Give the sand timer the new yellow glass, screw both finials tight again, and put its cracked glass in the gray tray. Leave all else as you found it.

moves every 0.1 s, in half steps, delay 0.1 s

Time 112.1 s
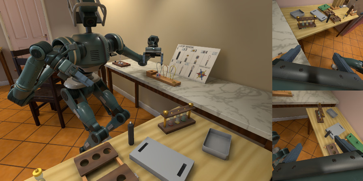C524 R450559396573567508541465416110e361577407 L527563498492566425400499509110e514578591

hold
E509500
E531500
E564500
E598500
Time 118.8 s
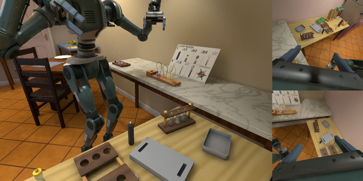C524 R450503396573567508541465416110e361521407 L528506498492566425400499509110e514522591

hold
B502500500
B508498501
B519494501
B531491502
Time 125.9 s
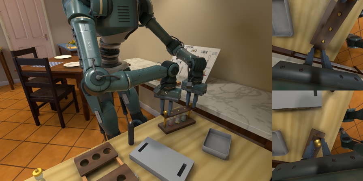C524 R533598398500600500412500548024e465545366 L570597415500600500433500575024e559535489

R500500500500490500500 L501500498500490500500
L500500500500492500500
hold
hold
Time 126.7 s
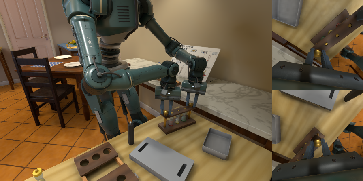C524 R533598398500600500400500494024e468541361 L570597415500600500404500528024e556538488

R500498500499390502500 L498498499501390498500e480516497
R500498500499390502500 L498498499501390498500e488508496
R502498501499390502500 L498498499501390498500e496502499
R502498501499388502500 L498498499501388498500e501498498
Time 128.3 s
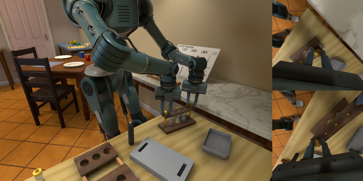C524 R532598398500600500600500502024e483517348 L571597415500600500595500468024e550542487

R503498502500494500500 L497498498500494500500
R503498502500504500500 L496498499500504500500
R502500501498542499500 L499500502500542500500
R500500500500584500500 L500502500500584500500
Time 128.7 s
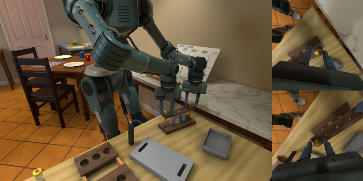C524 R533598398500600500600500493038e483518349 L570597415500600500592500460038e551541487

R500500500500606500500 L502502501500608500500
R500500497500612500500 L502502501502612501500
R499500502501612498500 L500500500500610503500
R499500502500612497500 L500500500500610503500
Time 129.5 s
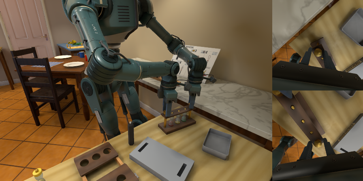C524 R533598398500600500490500400038e475530353 L570597415500600500458500409038e562532488

R499500502500610497500 L500500500499610502500
R499500502501610498500 L500500500499610502500
R498500499500612500500 L500500500500612500500
R500500500500612500500 L498500499502612501500
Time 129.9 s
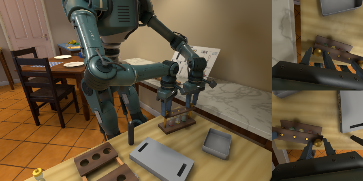C524 R533597398500600500422500438038e471536357 L570597415500600500406500467038e566527488

R499502502500612500500 L500500500502612501500
R499502502500610500500 L500500500499610502500
R500500500498610499500 L500500500499612502500e510486500
R500500500498604499462 L499500502500604500462
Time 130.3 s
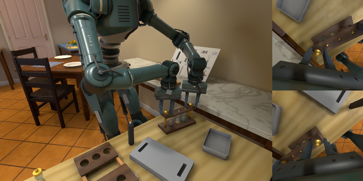C524 R533598398500600500401500513038e467542363 L570597415500600500411500546038e568523487

R500500500498570499500 L500498500500568500500
R500500500500530500500 L502500501502530501500
hold
R500500500500492500500 L499500502500494500500
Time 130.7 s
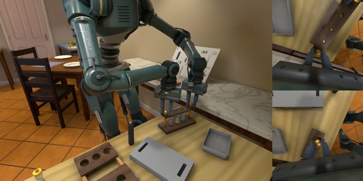C524 R533598398500600500410499544024e466545366 L570597415500600500430500571024e569521487

R500500500500454500500 L499500502500454500500
R500500500500414500500 L500500500500414500500
R500500500500394500500 L500500500500394500500
R500500500500390500500 L500500500500390497500
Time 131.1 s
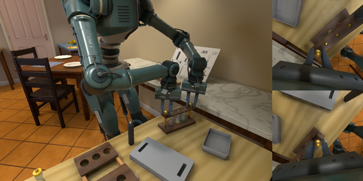C524 R533598398500600500400500494024e468541361 L570597415499600500404500528024e568524488

R500498500500388500500 L498500499500388497500
R500498500500388500500 L498500499500388497500
R502498501500388500500 L498500499501388498500
R502498501499390502500 L498500499501390498500
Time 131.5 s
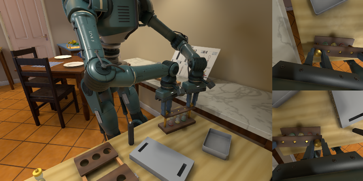C524 R533598398500600500436500424024e472534356 L570597415499600500414499450024e565528489

R503498500499390502500 L498500499501390498500e477526500
R503498500499388502500 L497500498501388498500
R503498500499388502500 L497500498502390497500
R503498500499388502500 L497498498502390497500
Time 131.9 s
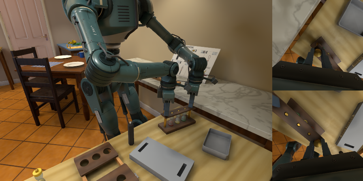C524 R533598398500600501510501401024e475528352 L570597415500600500476500403024e561533489

R503498500497390500500 L497498498501388498500
R503498500497390500500 L498498496500388500500
R503498500497388500500 L498498496500390500500
R503498500497388500500 L498498496501390498500
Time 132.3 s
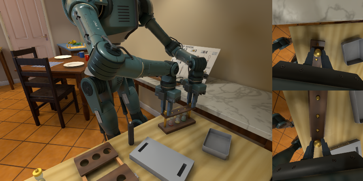C524 R533598398500600501579500439024e479522350 L570597415500600500554500416024e556537489

R503498500497388500500 L497498498500390500500
R503498500497396500500 L497498498500396500500
R503498500499434502500 L497498498500434500500
R503498500500474500500 L498498496500474500500
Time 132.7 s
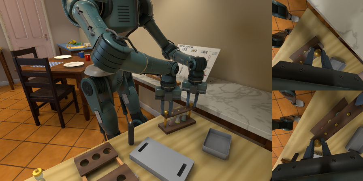C524 R533598398500600500600500502024e483517348 L570597415500600500595500468024e551541488

hold
L497498498
R503498502500502500514 L497498498500502500514
R503498502500500500500 L497498498500500500500
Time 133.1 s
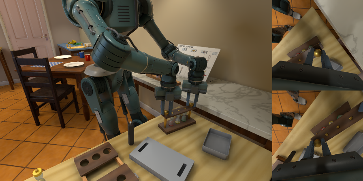C524 R533598398500600500600500504026e483517348 L570597415500600500596500471029e551541488

R502498501500504500500 L500498497500506500500
R498500499500542500500 L501500498500542500500
R498500499500584500500 L500500500500584500500
R497502500500608500500 L500502503500606500500
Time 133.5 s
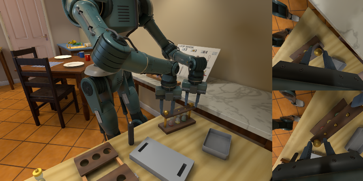C524 R533597398500600500597500475038e482519349 L570597415500600500583500444038e553539488

R500500500500612497500 L500500500500610500500
R500500500500612497500 L500500500500612500500e520482503
R500500500501610498500 L500500500499612502500
R498502499501610498500 L500500500500612503500
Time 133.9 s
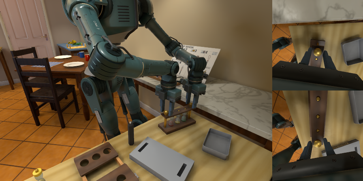C524 R533597398500600500549500413038e478525351 L570597415500600500517500401038e558535489

R498502499500610500500e486524509 L502500501502610501500
R499500502500612500500 L500500500500610500500
R499500502500612500500 L500500500499612502500
R499500502500610497500 L500500500499612502500
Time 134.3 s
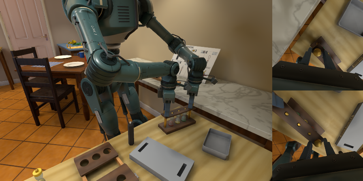C524 R533597398499600500471500404038e474531354 L570597415500600500441500420038e563530489

R500500500500610497500 L502500501500610500500
R500500500500612500500 L500500500500610500500
R500500500500612500500 L500500500500610500500
R500502500498610499500 L500500500502612501500
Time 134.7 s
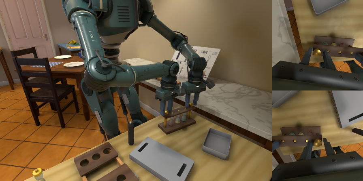C524 R533597398499600500411500455038e470537358 L570597415501600500401500487038e566526488

R499500502500610497500 L500498500500612503500
R499500502501610498500 L500500500499610502500
R498500499500604500462 L500500500500604500462
R500502500500568500500 L500500500500568500500
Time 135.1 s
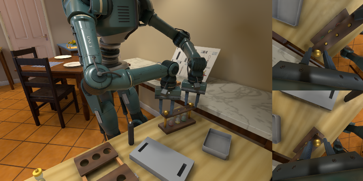C524 R533597398500600500405500531032e466543364 L570597415500600500421500561035e569521487

R500502500500530500500 L500500500500530500500
hold
R497502500499494502500 L500500500500494500500
R497502500499454502500 L500500500500454500500
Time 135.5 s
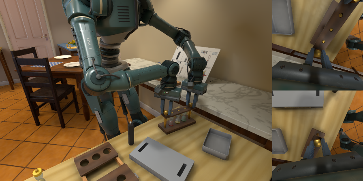C524 R533597398500600500410500543024e466544365 L570597415500600500429501570024e569521487

R499502502499414502500 L500500500500414500500
R500500500499392502500 L500500500500394500500e485524506
R500500500499388502500 L500500500500390500500
R500500500499386502500 L500500500501388498500
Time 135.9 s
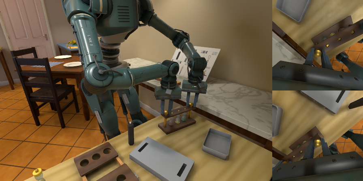C524 R533597398500600500403500475024e469539359 L570597415500600500400500508024e567525488

R500500500500388503500 L499500502501388498500
R500500500500388503500 L497500500501388498500
R503500500499388502500 L498500499501388498500
R503500500499390502500 L498500499501390498500
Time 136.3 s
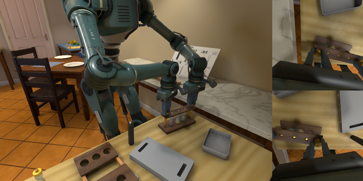C524 R533597398500600500452500412024e473532354 L570597415499600500426499433024e564529489

R502500501499390502500 L497498498501390498500
R502500501497388500500 L497498498501390498500
R503500502497388500500 L497498498501390498500
R503500502497390500500 L497498498501390498500
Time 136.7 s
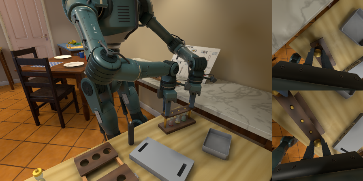C524 R533597398500600501530501405024e476526351 L571597415500600499497499400024e560533489

R503500502497390500500 L495498496501390498500
R503500502497388500500 L496498495503390500500e470526490
R503500502499388502500 L496498495502388501500
R505498504500388500500 L495498496500388500500
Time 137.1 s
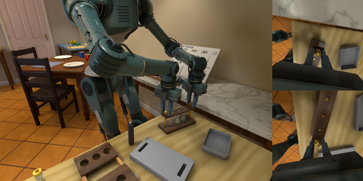C524 R533597398500600500589500455024e481520349 L571597415500600500570500428024e555539489

R503498502500396500500 L495498496500398500500
R503498502500434500500 L496498495500436500500
R503498502500474500500 L496498495500474500500
hold
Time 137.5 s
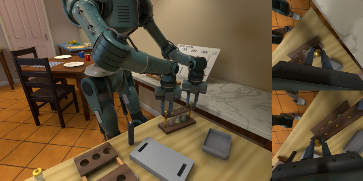C524 R533597398500600500600500503024e483517348 L570597415500600500596500471024e551541488

hold
R503498502500500500500 L500500500500500500500
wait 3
R502498504500498500514 L497498498500500500514
R502498504500504500500 L495498496500506500500
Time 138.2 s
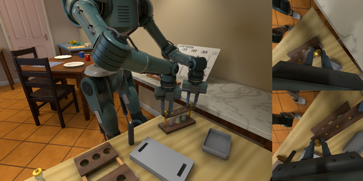C524 R533597398500600500600500504024e483517348 L570597415500600500596500471024e551541488

R502500501500542500500 L497498498500544500500
R500502500500586500500 L501500498500584500500
R498502499500608500500 L502500501499606502500
R498500499501610498500 L500500500499610502500
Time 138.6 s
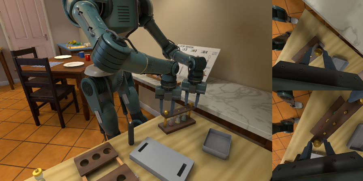C524 R533597399500600500594500465038e481521349 L570597415500600500577500436038e555538488

R498500499501610498500 L500500500500610500500
R500500500501612498500 L500500500500612500500
R500500500498612499500 L502500501502612501500
R499500502498612499500 L500500500502612501500
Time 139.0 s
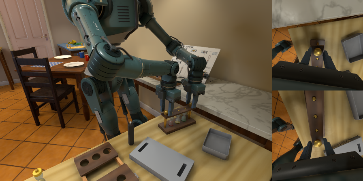C524 R533597398500600500540500408038e477527351 L570597415500600500507500400038e560533489

R499500502501610498500 L500500500500610500500
R500502500501610498500 L500500500499610502500
R500502500500610500500 L500500500499612502500
R499500502500610500500 L502500501500610500500
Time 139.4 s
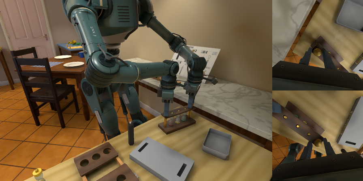C524 R533597398500600500461500408038e473533355 L570597415500600500433500426038e565528488

R499500502498612499500 L500500500500610500500e511484498
R497500500498612499500 L500500500502610501500
R498502499501610498500 L500500500502612501500
R500500500501610498500 L500500500499612502500
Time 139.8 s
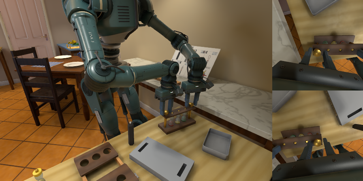C524 R533597398500600500406500465038e469539360 L570597415500600500400500497038e567524488

R500500500500610500500 L500500500499610502500
R499500502498604499462e488524526 L499500502502604501462
R499502502498568499500 L500500500500568500500
R500500500500528500500 L500500500500528500500
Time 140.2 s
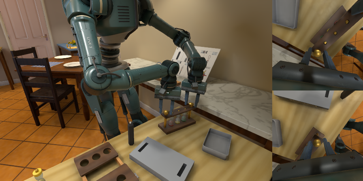C524 R533597399500600500408500538028e466544365 L570597415500600500426500567033e569521487

L502500501500508500500
R498500499500494500500 L500500500500494500500
R498500499499456502500 L500500500500454500500
R498500499499414502500 L500500500500414500500
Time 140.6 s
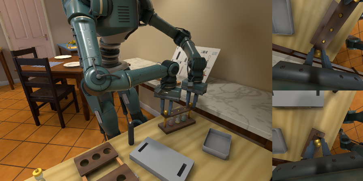C524 R533597398500600500408500539024e467543364 L570597415500600500426500567024e569521487

R498500499499392502500 L500500500500394500500
R500500500499388502500 L500500500501390498500
R500500500499388502500 L500500500501388498500
R501500498499390502500 L500498500500388497500
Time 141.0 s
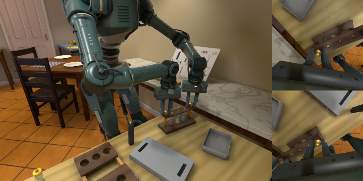C524 R533597398500600500406500465024e470537358 L570597415499600500400499498024e567525488

R501500498499390502500 L497498500500390497500
R501498498499390502500 L498498499500390497500e480526503
R503498500499388502500 L498498496501390498500
R503498500499388502500 L498498496501388498500
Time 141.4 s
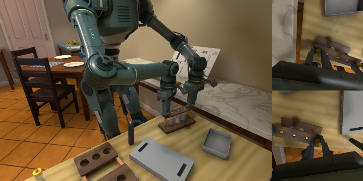C524 R533597398500600501460501408024e474531353 L570597415499600500432499426024e563530489

R503498500497388500500 L497498498501388498500
R503498500497390500500 L497498498501390498500
R504498501497390500500 L495498496501390498500
R504498501497388500500 L495498496501390498500
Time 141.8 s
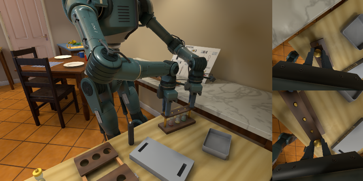C524 R533597398500600501539501408024e478525350 L571597415500600499507499400024e559535489

R504498501497388500500 L495498496501390498500
R503498502498388499500 L495498496500390500500
R503498502498388499500 L495498496500390500500
R503498502500396500500 L496498495500396500500
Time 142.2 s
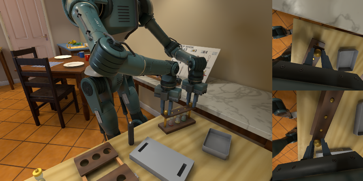C524 R533597398500600500593500464024e481519349 L570597415501600500576500435024e554539489

R503498502500434500500 L496498495500434500500
R503498502500474500500 L495498496500474500500
hold
hold
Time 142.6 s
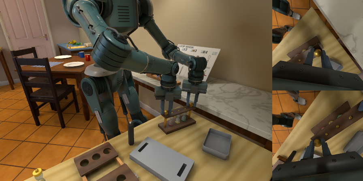C524 R533597398500600500600500504024e483517348 L570597415500600500596500471024e552541488

R503498502498498499514 L495498496499500502514
R503498502498504499500 L495498496499506502500
R502500501500542500500 L497498498500544500500
R500500500501586498500 L500500500500586500500
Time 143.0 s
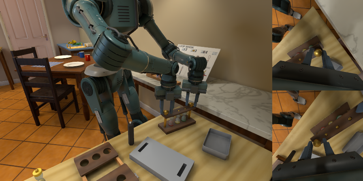C524 R533597398500600500600500500038e483518349 L570597415500600500594500467038e553540488

R498500499501608498500 L503500500500606500500
R497500500501610498500 L500500500500610500500e523482502
R497502500500610500500 L500500500500610500500
R500502500500610500500 L500500500499612502500
